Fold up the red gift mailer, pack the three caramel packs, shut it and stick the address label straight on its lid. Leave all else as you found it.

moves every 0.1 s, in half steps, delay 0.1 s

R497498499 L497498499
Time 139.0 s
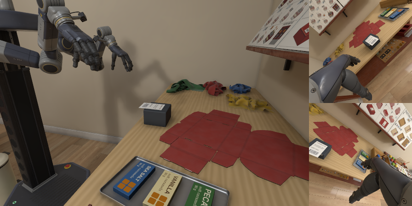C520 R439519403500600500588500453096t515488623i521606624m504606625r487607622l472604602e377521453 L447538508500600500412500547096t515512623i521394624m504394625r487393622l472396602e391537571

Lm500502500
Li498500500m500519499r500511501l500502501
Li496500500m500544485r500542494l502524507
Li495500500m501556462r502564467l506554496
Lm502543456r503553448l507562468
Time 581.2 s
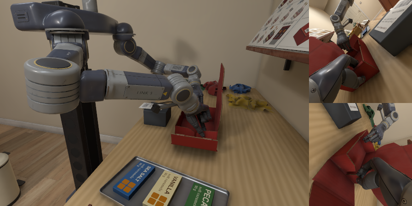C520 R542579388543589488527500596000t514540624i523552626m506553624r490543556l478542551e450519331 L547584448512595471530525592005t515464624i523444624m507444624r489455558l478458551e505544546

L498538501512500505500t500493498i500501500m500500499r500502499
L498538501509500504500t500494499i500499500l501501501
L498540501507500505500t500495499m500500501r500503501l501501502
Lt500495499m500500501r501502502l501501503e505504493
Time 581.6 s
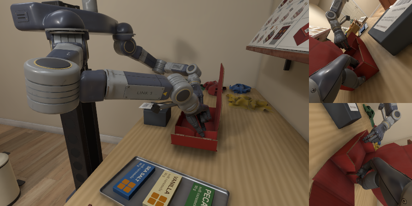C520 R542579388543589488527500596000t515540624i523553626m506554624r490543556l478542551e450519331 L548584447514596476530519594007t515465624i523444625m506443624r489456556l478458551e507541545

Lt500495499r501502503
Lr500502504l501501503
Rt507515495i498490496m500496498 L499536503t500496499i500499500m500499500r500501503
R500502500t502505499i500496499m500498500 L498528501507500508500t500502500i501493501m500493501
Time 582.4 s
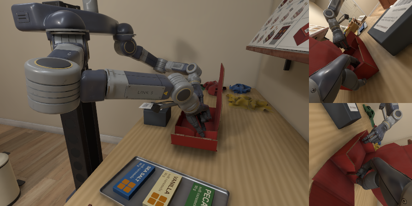C520 R542578388542590488527500596001t514538625i523554626m506555625r490543556l478542551e450519331 L547584448514597479530516594035t515477625i524428626m507427626r490459559l478461557e509539546

R486474504t500488500i500514500m500512500r500500503l501498502 L496480493513500499500r500500507
R476456507t501481500i500521500m500519500r500499503l501497503 L494456494514500496500e532448491
R470444504502500503500t501479500i500517500m500520501r500498507l501498506 L496438493512500497500r500500501e533440490
R468450481506502522500i500514500m500515501r500499503l500499505 L504436479513500502500r500500498
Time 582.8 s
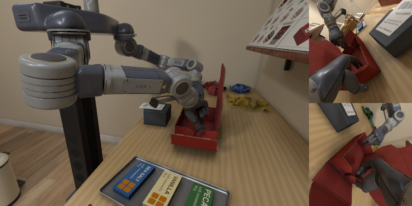C520 R540573389542590488527500596024t514528625i523567626m506566625r490542558l479540553e448515330 L547579447515598488530507595059t515490625i524416625m507416626r490460568l479461559e514531545

R470462457511504540500i500507499m500507500r500500502e504474500 L510446457511498507500r500500498
R471470443516502547500r500500502l500500502e507478500 L503472433509496516500
R470474436516502544500r500500503l500500502e507484500 L490504423508496521500
R469478430516502532500r500500502e497498499 L488540440505498516500e525512435
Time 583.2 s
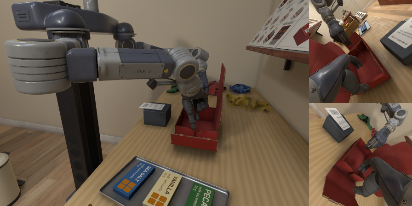C520 R532563381519598494529500596052t515513625i523580625m506580625r490541562l478539558e447509329 L548568438509600497528500596059t515490625i524416625m507416626r490460566l479461559e523521534

R468484426518500519500r500500502e485510497 L492566466502498508500e506528459
R469496423517500509500e476518495 L493582488502498503500e494542478
R471504422514500501500e472526496 L495584499e490544487
R474502420514500496500r500499501e476524498 L499564503
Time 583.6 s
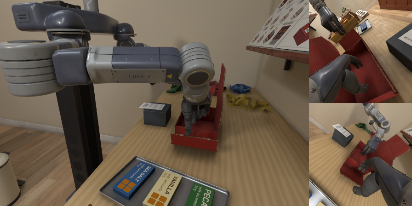C520 R525560365503600508530492595053t515513625i523581625m506580625r490541565l478539559e443510328 L546581429500600501526499596059t515490625i524416625m507416626r490460566l479461559e526527524

R476504426513500495500e483518498 L498542501
R484504456e491514501 L498528501
Re503506501 L499530505
R503500501 Lt500499500
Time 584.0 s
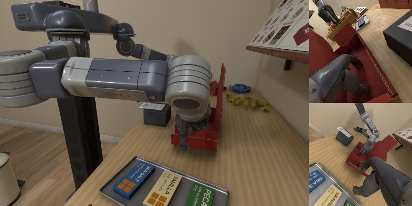C520 R520561351506598517530482594053t515513625i523581625m506580625r490540566l478539559e438515327 L546589428500600500526500597059t515491625i524417625m507418625r490460566l479461559e525531523

L500532507m500497500
R503500501501500502500 Li499499500
Lt500498500m499496501
Li499498500
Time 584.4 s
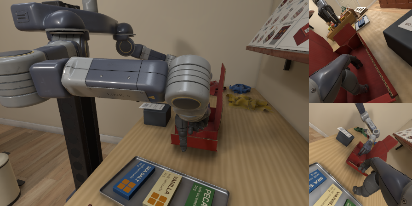C520 R520561351505598517530482594053t515513625i523581625m506580625r490540566l478539559e438515327 L546589428500600500526500597059t515491624i524417625m507418625r490460566l479461559e525531523

hold
Li499498501m500496502
R505502501 Lt501497501m500495502
hold
hold
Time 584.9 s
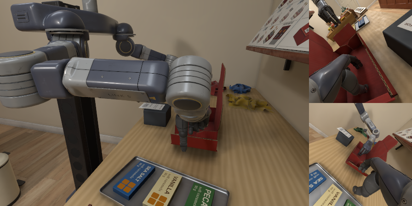C520 R520561351505598517530482594053t515513625i523581625m506580625r490540566l478539559e439515328 L546589429500600499526501596059t515491624i524417625m506417625r490460566l479461559e525532523

hold
R505516501503500498500 Lm500495501
R508532502507500496500 L500532504
R504542500510498497500 Lm500494501
R501544495512500497500e506528506 Li499498500
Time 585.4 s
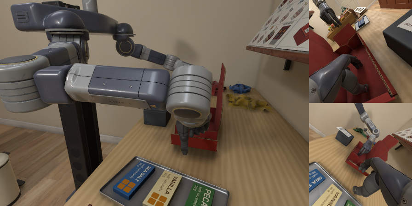C520 R521564351507598519529479593053t515513625i523581625m506580625r490540566l478539559e439518328 L546589429500600500526500596059t515491624i524416626m506417625r490460566l479461559e525531523

R500544493512500497500
R500538500510500497500 Lt501497500
R513516543506500499500
R529492585503500498500e511508503 L499532505500500500500
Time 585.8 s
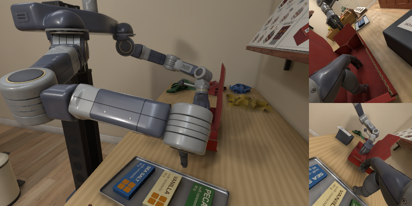C520 R521574351509596528528470591053t515513625i523581625m506580625r490540566l478539559e440525330 L546589429500600500526500596059t515491624i524416625m506417625r490460566l479461559e525531522

R531480593505500497500e511502503 Lm500493502
R527480582511500496500m500501500e510512506
R524488574519500493500e513528511
R522496570527500491500e512542516
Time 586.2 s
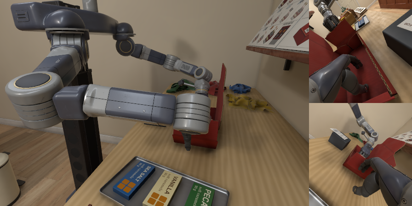C520 R527571369511594533528465590053t515513625i523581625m506580625r490540566l478539559e443527331 L546589429500600499527501596059t515490624i524416625m506416625r490460566l479461559e525531523

R522504566530500492500
R521510560525500492500
R518512554519500493500 Lt500497501m500493502
R517512548514500496500i501501501e510528517
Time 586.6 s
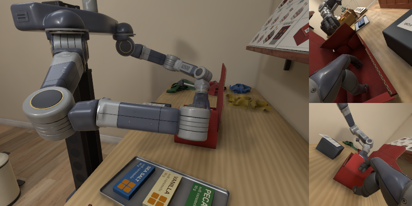C520 R532570385516584552525446581053t515513625i523580625m506581625r490540566l478539559e445537335 L546589429500600499527501596059t515490624i524416625m506416625r490460566l479461559e525532523

R514508540506500499500e512510509
R512504532498500501500m500501501
R508502525492500502500
R505502516488500503500m500501501
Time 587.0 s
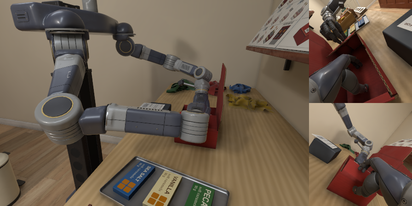C520 R535572394518581556524441577053t515513625i524581626m506580625r490540566l478539559e448540338 L546589429500600500526500596059t515490625i523416625m506416625r490460566l479461559e525531523

R504500507
Li500499500
Lm500492502
Rt500503500
R501502502497500502500t500501500i500496500m500496501
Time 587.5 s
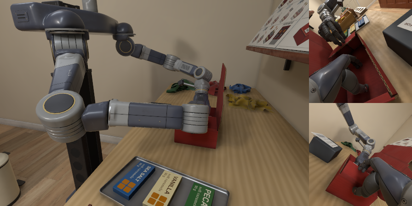C520 R535571395517584552524446580055t515511625i524581626m506581625r490540566l478539559e449539337 L546589429500600500526500596059t515490625i523416625m506417625r490460566l479461559e525531523

R503506505483502503500i500495500m500495500
R503512510465504504500i500494500e508454482
R503518510456504505500t500501500i500494499m500494499e516436479
R502522508456504505500i499493500m500494500e523434484
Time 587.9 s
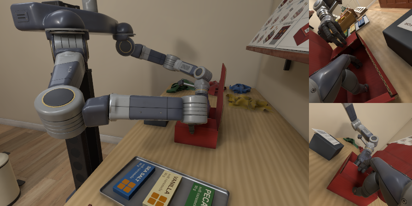C520 R535573396516590540526458587052t515510625i524577626m506578626r490540566l478539559e450534335 L546589429501600500526500596059t515490625i523416625m506416625r490460566l479461559e525531523

R500522504463504503500i499493500m500495500 Lm500492502
R500522500470502501500t500507499i499497499m500498499
R501520497477502497500t500508500i500498499m500499499r500500499l501500499
R500520496482502497500t500510499i500497499m500497499r500501498 Li501500500m500491502
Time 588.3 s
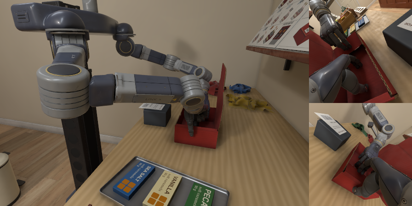C520 R535578396514598512529484594044t515512624i524570626m506572625r490540566l478539559e455522333 L546589429501600500526500596059t515490625i523415625m506416625r490460566l479461559e525531523

R497518495485500495500i500496500l501500498
R497514495488500495500i499495500m500496500
R498512492492500498500t500504500i500495500m500497500r500500499 Lt500498500m499491502
R499510491496500500500i500495499m500497500
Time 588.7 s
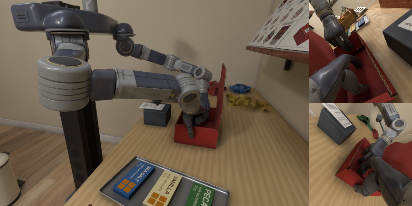C520 R535581395518598500530495595033t515520624i523568625m506569624r490541564l479539557e455518332 L546589429501600500526500597059t515490625i524415625m507416625r490460566l479461559e525531523

R499508491496500500500t500504500m500497500e502488499 Li500501501
R498508489494500501500t500504500m500496500l500501500
R499504491t500504500i499496500
R499504491497500502500t500503500i499495500m500497500
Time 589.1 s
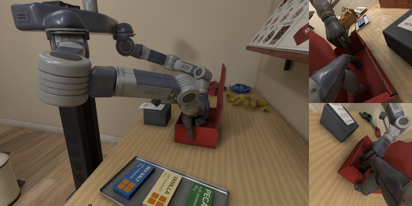C520 R534582393518598496530498595026t515525624i524566625m506566625r490541563l479539557e455516332 L546589429500600499526501597060t515490624i524415626m506416625r490460566l479461559e525531523

Rt500503499i499494499m500496499
Rt500503499 Li499502499
R501502497500500500500i500494499 L501502497500500500500
Rt500501500 Lm499493501
